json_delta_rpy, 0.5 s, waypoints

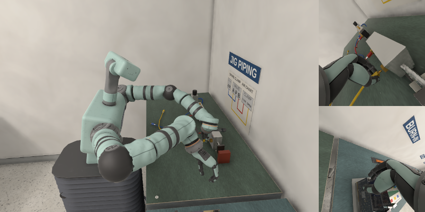R 491 -365 214, -1 0 -100, 71 -70 0, 25, tips 13 20 105, 17 58 105, 3 58 105. L 602 62 57, 0 0 -100, 4 -100 0, 10, tips 13 -27 104, 18 -49 105, 3 -50 105. Base. Camera 316 -907 781, 2 90 -44, 100 -5 -5

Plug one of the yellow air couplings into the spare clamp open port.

{"right": {"position": {"x": -0.1, "y": -0.1, "z": 0.0}, "grip": 0.30, "thumb": {"thumb_x": -0.4, "thumb_y": 0.4, "thumb_z": -0.4}, "index": {"index_x": 0.1, "index_y": 0.2, "index_z": -0.2}, "middle": {"middle_x": 0.0, "middle_y": 0.3, "middle_z": 0.7}}, "left": {"position": {"x": 4.9, "y": -2.2, "z": 1.9}, "rotation": {"roll": 0.0, "pitch": 0.1, "yaw": 0.0}, "grip": 0.00, "thumb": {"thumb_x": 2.2, "thumb_y": -13.8, "thumb_z": -4.9}, "index": {"index_x": -0.6, "index_y": 8.5, "index_z": -3.0}, "middle": {"middle_x": 0.3, "middle_y": 3.7, "middle_z": -1.8}}, "base": {"forward": 0.0, "left": -0.1, "turn_left": 0.0}}
